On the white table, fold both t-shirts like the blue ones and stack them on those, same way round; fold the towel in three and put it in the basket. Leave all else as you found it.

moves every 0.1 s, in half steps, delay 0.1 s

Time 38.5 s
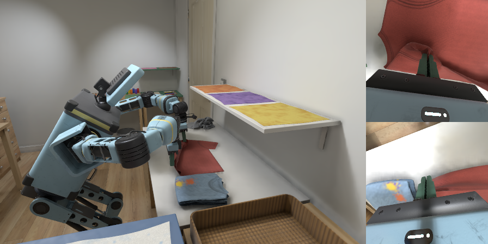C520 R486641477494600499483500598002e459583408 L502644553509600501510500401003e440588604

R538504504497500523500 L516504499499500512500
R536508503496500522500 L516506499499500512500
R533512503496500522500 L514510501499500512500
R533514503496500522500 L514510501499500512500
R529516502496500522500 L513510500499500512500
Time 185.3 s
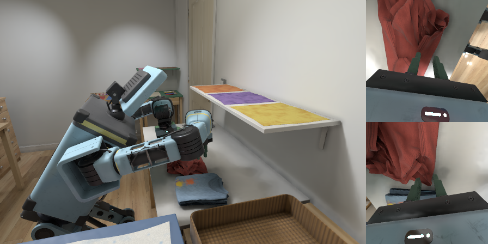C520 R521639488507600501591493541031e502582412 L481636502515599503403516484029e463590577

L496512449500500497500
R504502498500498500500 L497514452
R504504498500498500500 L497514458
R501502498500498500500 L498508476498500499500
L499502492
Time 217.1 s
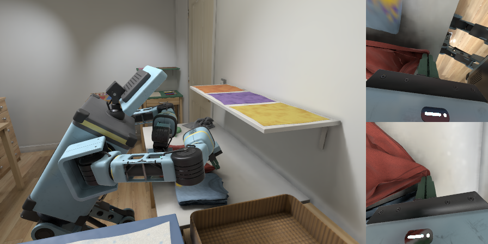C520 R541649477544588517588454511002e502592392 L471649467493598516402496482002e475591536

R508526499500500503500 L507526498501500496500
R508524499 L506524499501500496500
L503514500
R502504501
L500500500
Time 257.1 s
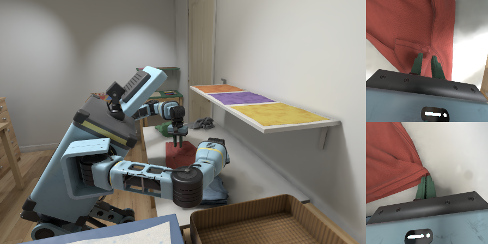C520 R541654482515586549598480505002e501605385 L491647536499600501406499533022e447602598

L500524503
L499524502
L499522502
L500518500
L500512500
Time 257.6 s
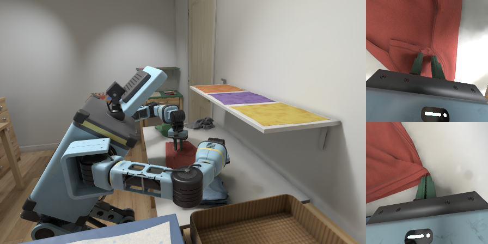C520 R541654482515586549598480505002e501605385 L491653537500600501406499533022e446605599

hold
hold
hold
L500500500500500500496
hold
hold
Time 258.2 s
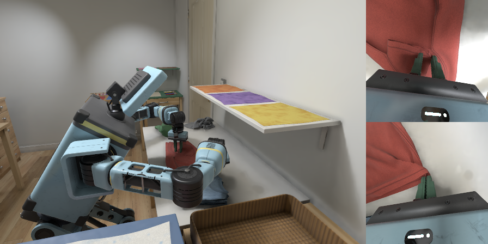C520 R541654482515586549598480505002e501605385 L491654537500600501406499533018e446606599

hold
L500500500500500500495
hold
hold
hold
L500500500500500500496
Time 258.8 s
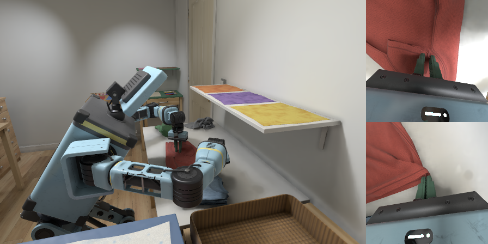C520 R541654482515586549598480505002e501605385 L491654537500600501406499533013e446606599

hold
hold
hold
L500500500500500500495
hold
hold
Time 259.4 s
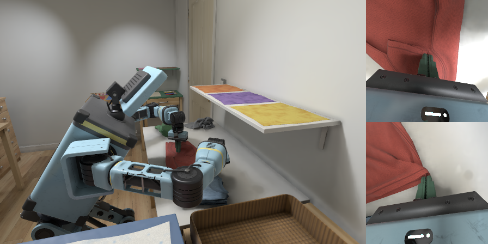C520 R541654482515586549598480505002e501605385 L491654537500600501406499533002e446606599

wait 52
R496492499 L500496500498502499500
R493482499 L499494502
R490476500 L498492503500504500500
R487478500 L496492505500506500500
R484480498 L495494504500506500500
R482482497499498502500 L494494505500506500500
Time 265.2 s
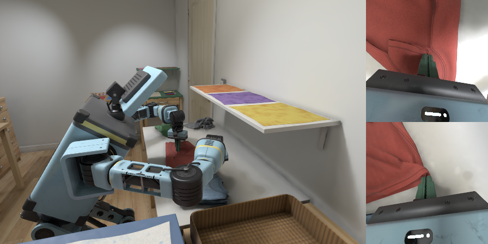C520 R539649482515586549598480505002e500603384 L491652538500600500407500536002e445605600

R481484498e496484492 L492494507500508500500
R478486498500498503500 L491496508500510500500
R476486499 L491496508500512500500
R477488497500500503500 L491496511500512500500
R475490496 L490498513500512500500
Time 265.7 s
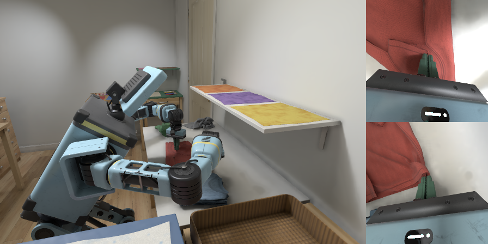C520 R533645482513586549598481507002e499600381 L488651539500600500411500545002e442604602

R472494496499498502500 L489498511500512500500
R474496498498498503500 L490498510500510500500
R478496498 L493500509500508500500
R488498499 L495500506
R496500499 Le495490504
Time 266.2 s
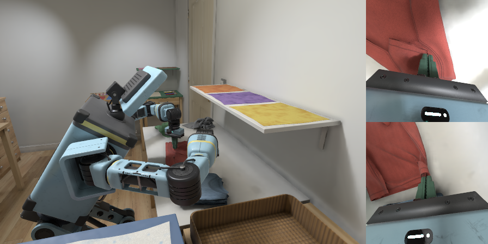C520 R526643481511587548598483508002e498599380 L486651542501600500415501553002e439605604

hold
hold
hold
hold
L500500500
R496500499502500501500 L499500502500502500500
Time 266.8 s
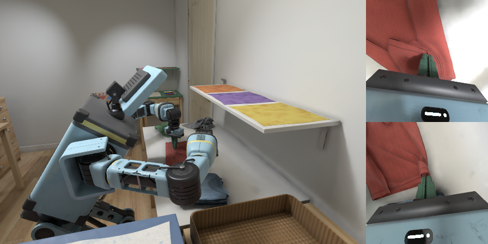C520 R526643481511587548598483508002e498599380 L486651543501600500415501553002e439603604

R487502497500498503500 L495500504500506500500
R481506495 L494500505500508500500
R478506496500498503500 L492500507500508500500
R476508494499498504500 L492502507502508501500
R476510494499498504500 L492502507502508501500
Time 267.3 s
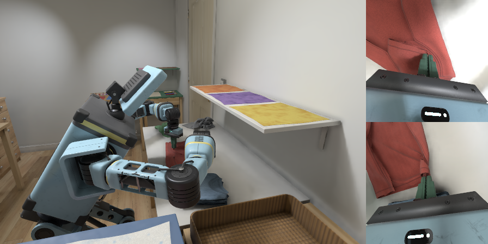C520 R521645479508587549598485509002e497600378 L484651544500600500419500558001e437603606

R476512494499498504500 L492502507500510500500
R478512496 L491502508500510500500
R478512496500500503500 L493502509500510500500
R481514495 L494502508500510500500
R482516497 L492502507500508500500
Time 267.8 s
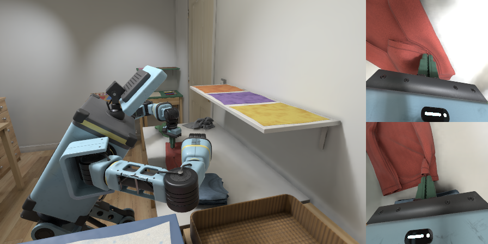C520 R515648478506587549599488510002e496601375 L482651546500600500425500566001e435604607

R484518498 L492504507500508500500
R484518498 L494504508500508500500
R487516497 L495502506499508502500
R491512498 L496502505
R496506499 L499502502500502500500
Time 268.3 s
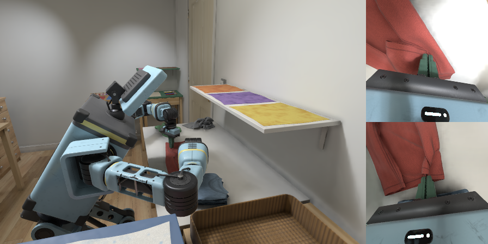C520 R511652478506587549599488510002e496603374 L480652548500600500429500571001e432605608

hold
hold
hold
R501492496500498500510e498488496 L499494502500496500514
R499482489498498499511 L499486502500494500516
R496468482 L498468499502490501500
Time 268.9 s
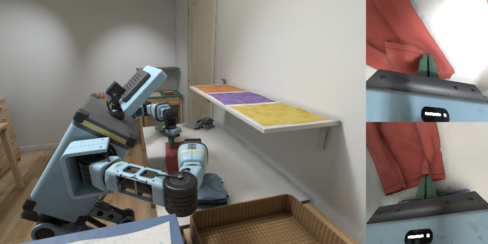C520 R511651477506587549599488511013e495601373 L480651548500600500428500569016e432604609

R497460478 L501452496502484501500
R501466483498504503500 L502456494500480500500
R501478493496508505500 L501470493500478500500
R502484501495512504500 L500478490500476500500
R504484501494514505503 L501480486500474500503
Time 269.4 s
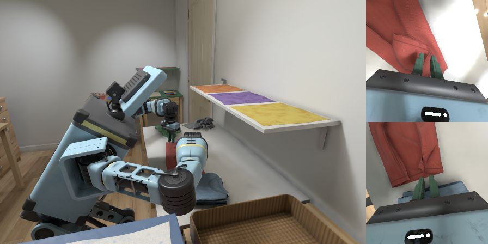C520 R511643473506588546599490507013e494597372 L480641547500600500417500556017e435600607

R506484499494514505500 L501480483500472500500e513478490
R506486499494512505500 L502482478500472500500e516482489
R507488501494512505500e503482512 L501482473500470500500e521488486
R510488500494514505500e503480515 L500482470500470500500e523488483
R509486502494514505500 L503484467500470500500e523484483
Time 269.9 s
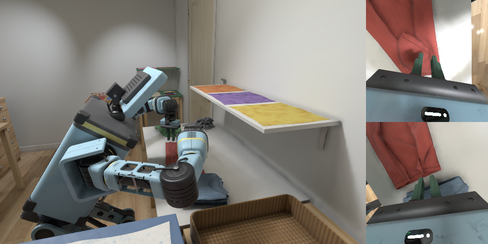C520 R513639473508591540600494494016e496593375 L481636541500600500405500531020e440595603

R507494501492514507503 L503488464500468500500e525486481
R510490500492516507500 L501486463500468500500e527482478
R510492500494516505500 L502488461500470500503
R509496502494514505500 L501492460500468500500
R509496502492514507503 L502492458500468500500
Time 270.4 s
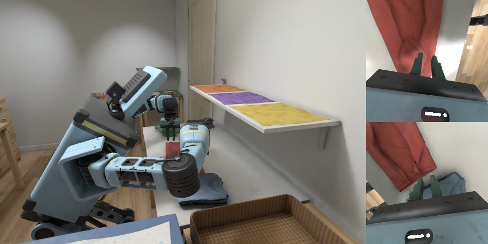C520 R515637473507594532598499480019e497590380 L481632530500600501400500502023e447591597

R507496501492516507500 L503494460498468499500
R507496501494516505500 L502496461498468499500
R503498502494518505500 L502498461500466497500
R503500502495522506500 L504500462500466497500
R503500502496524505500 L504500462498468496500
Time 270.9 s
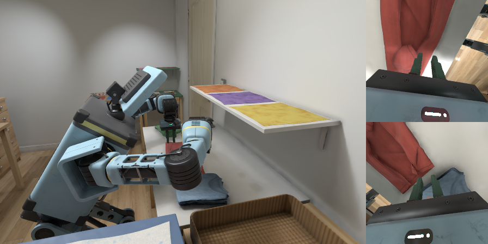C520 R517636474506597525593503464022e499588384 L482631519501600501405501470023e454588589

R503502502496526505503 L502500461498468493503e516484477
R503502502496526505500 L503500460498468493500e516480472
R502502504495526504500 L503502460496468495500
R502500504495526504500 L503502460496468495500
R502502504496526505500 L503502460498468493500
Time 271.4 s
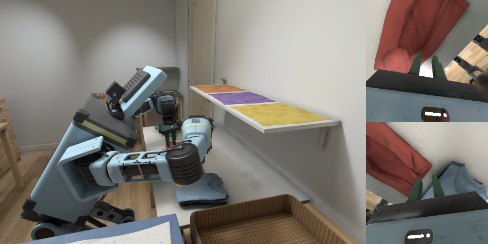C520 R518637474508598519582505442025e499586388 L483631508506600500419505442026e459584582

R502502504496526505500 L505500458498468493500
R499502504496526505500 L503500460498468493500
R501502506496526505500e501484518 L504502462498468493500
R501504506496524505503 L504502462498468493500
R498502506496524505500 L505502464496470495500
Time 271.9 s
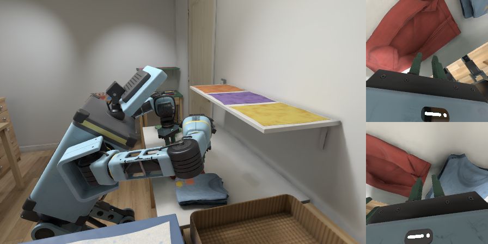C520 R518637476508599514564506424025e500583392 L484632497512599501441508420026e464581572

R499504504496524505500 L504502465496470495500
R501502506496524505500 L504502468499470494500e510482465
R499502507496524505500 L505504471499470494500
R498504506495522504500 L504504472496472495500
R501504506496520502500 L502506474494472495500
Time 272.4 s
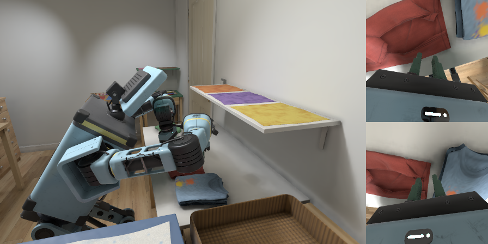C520 R518638477506599508545505411028e501582397 L485633488517599503467509406026e467578563

R499506507497520500500 L504512475494472495500
R498508506497518500500 L504516478495474496500
R498508506496518502500 L504518478495476496500
R498508509496518502500 L504520478495476496500
R498510509497518500500 L505522481495476496500
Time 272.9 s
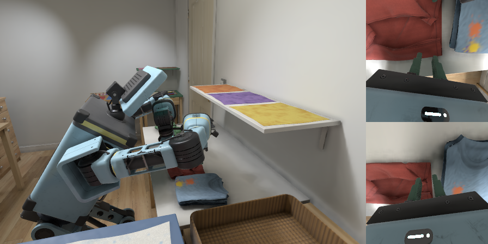C520 R517640479506600504528502404028e501582401 L486636481520598503492505400026e469579556

R499510507497516500500 L505524484495478496500
R499510507499514502500 L504522485494478495500e504502485
R498510506499514502500 L503520487494480498500
L502512491
L501504496498496499500
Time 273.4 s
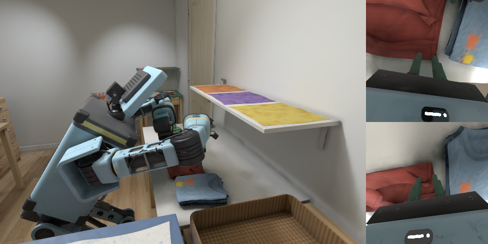C520 R517642481505600501514500401028e502582404 L487642477522598503512501401026e471580552

hold
hold
R500508503 L501508498500500500503
R501516506500500500504 L502516497500500500504
R501520506 L502520497500498500500
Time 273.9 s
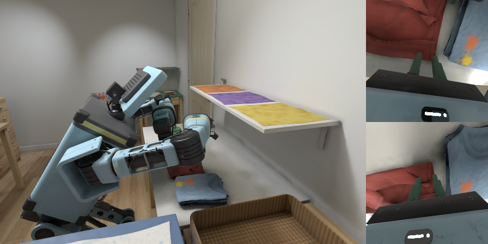C520 R517644481505600501514500401028e502583404 L487644477522597503513500401030e471581552

R501520506498498499505 L502520497
R501520506 L502520497500498500500
R499522504 L502520497500496500500
R499524502 L501522498500496500503
R500524500500498500500 L501522498
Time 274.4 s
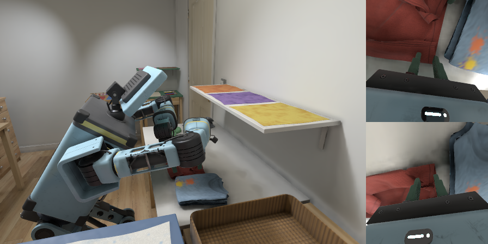C520 R517649483505600500515499401034e503586406 L488649476522597504516500401033e472584550

R502522501 L500520500
R500520500 L500518500
R500518500 L500516500
R501516498e500500500 L500514500
R500510500 L500508500500500500497
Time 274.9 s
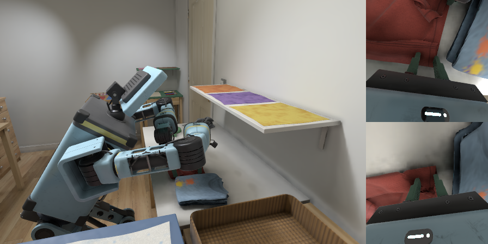C520 R517655483505600500516499401034e503588406 L488655476522597504517500401033e473587550

hold
hold
hold
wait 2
L500500500500500500503
R501504498 L502502501
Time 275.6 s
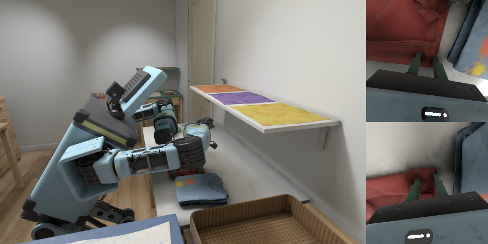C520 R517656483505600500516500401034e503588407 L488655476522597504516500401033e473587550

R501506498 L502504501500500500497
R500506500 L502504501
R500506500 L500504500
R500506500 L501506498
hold
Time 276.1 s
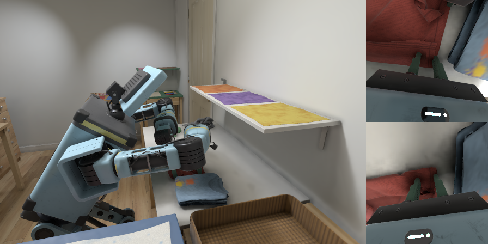C520 R517657483506600501516500401034e503589407 L488656476522597504517500401030e473588550

L502504501
R502506501499500502497 L502504501500500500497
R500506503 L500504503500500500496
R499506504500500500493 L499506504500500500497
R499506504 L501506506
R499506504500500500496 L501506506500500500496
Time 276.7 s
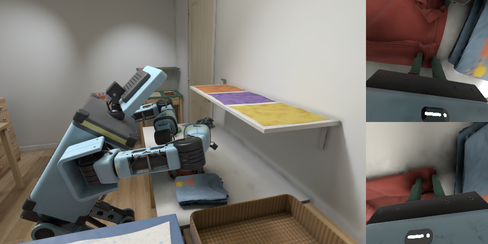C520 R517657483505600501516500401026e504589407 L488656476523597504517500401024e473588551

R499506507 L499504507
R501506506500500500496 L499506507499500502496
R499506504
R499504504497500500495 L499506504502500501496
R498506506 L498506506
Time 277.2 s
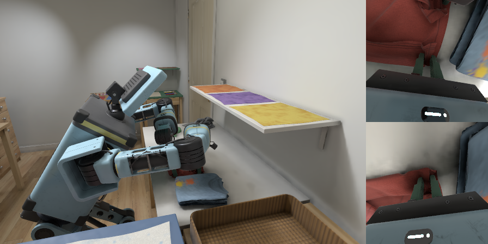C520 R517657484505600501515500401013e504589409 L488656478522597504517500401013e473588552

R499506504500500500496 L499506507500500500497
R499506504 L499504507
R499506507500500500495 L499506507500500500495
R498506509 L498506509500500500495
R499506507 L498506509
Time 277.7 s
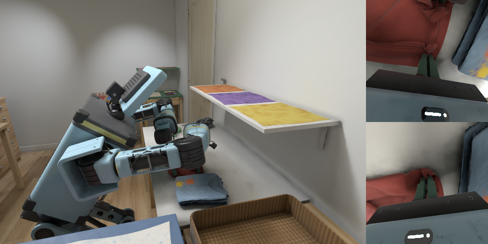C520 R517657486505600501515500401005e504589410 L488656479523597504517500401003e472588553

hold
hold
R499506502
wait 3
R499496502 L499494504
R500484503 L499484504
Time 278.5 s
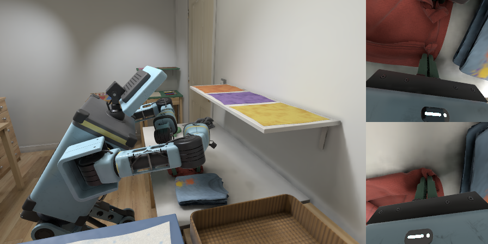C520 R517657487505600500515500401005e504589411 L488656480523597504517500401003e472588554

R499474504 L498478506500502503500
R499470504 L498472506
R499472504 L498472509
R499472507497500500500 L497472510498500499500
R500470510496502499500 L497472513496502499500
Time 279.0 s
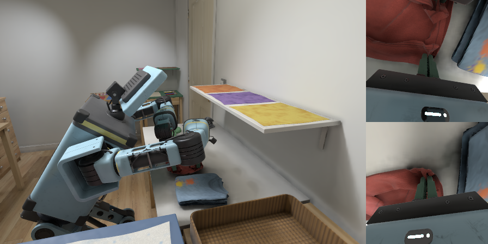C520 R516650488505600500515499401005e503585412 L487649482522598503516500401002e471584557

R499470512496502499500 L499472514496502499500
R498474516494500498500 L498474516496500499500
R499476517494500498500 L497476518494500501500
R497476520496500499500 L498478522494500501500
R497478520496500499500 L497480523496502499500
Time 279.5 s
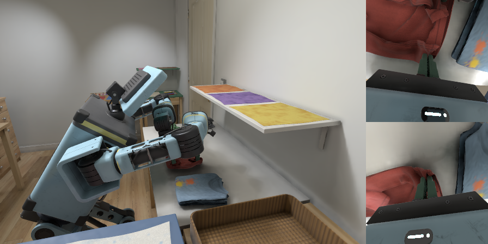C520 R516642492507600495514494401005e502581418 L487642486522598498515495401002e467582565

R497482520495500496500 L497482520496502499500
R499484517 L497484518e487492523
R500490510498500499500 L497490510e492492514
L500498503e496494505
R500502500
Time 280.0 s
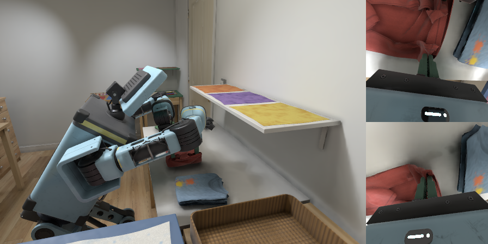C520 R516638496508599493514491401005e501579423 L486638491523597495514492401002e465581570

hold
L500500500498500499500
R500500500
hold
B500501500
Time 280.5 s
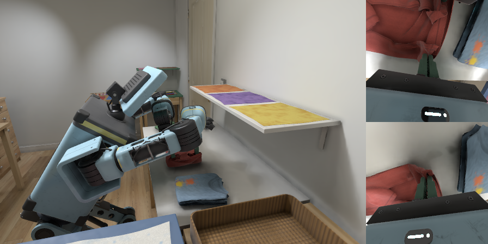C520 R516638496508599493514491401005e501579423 L486638491523597495514492401002e464581570

B500505500
B501510500
B502516500
B502521500
B502525500
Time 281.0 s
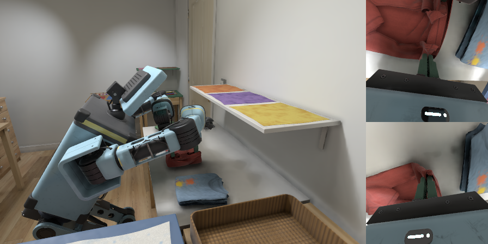C520 R515638501508599493514492401005e500579430 L485638496523597495514492401002e464581577

B503528500
B503531500
B503533500
B503535500
B503536501
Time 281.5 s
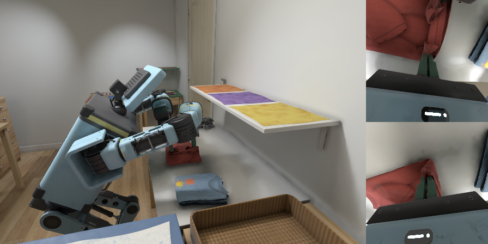C520 R513638518508599493514492401005e497579447 L483638512523597495514492401002e461581594

B503536501
B503535500
B503533500
B503531500
B503528500
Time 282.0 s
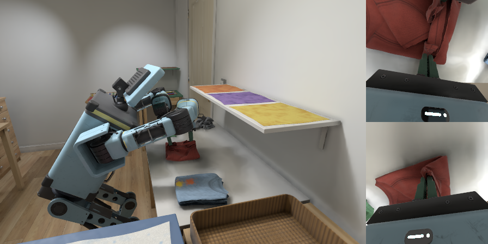C520 R510638537508599493514491401005e495579466 L480638532523597495514492401002e458581613

B503525500
B502521500
B501516500
B501510500
B501505500
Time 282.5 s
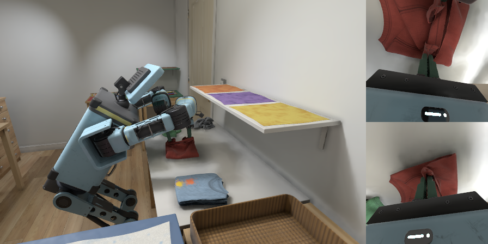C520 R508638549508599492514491401005e493579477 L478638544523597495514491401002e457581623

hold
hold
hold
hold
hold
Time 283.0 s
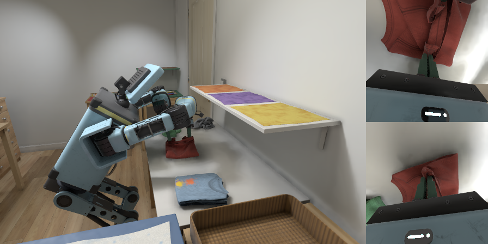C520 R508638550508599493514491401005e493579477 L479638544523597495514492401002e457581624

hold
R500500497 L500500497
R501500493 L501500493 B500503500
R503500490 L501500488 B501505500
R501500488 L501500488 B501507500
R502500484 L504500485 B501508500
R503500480 L503500480 B501510500
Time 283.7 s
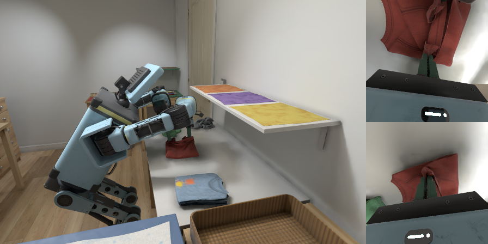C520 R508638549508599493514491401005e493579477 L479638544523597495514492401002e458581624

R503500477 L501500476 B501511500
R501500476 L501500476 B502513500
R502500471 L502500474 B502514499
R505500471 L505500471 B502514499
R503500470 L504500468 B502515500
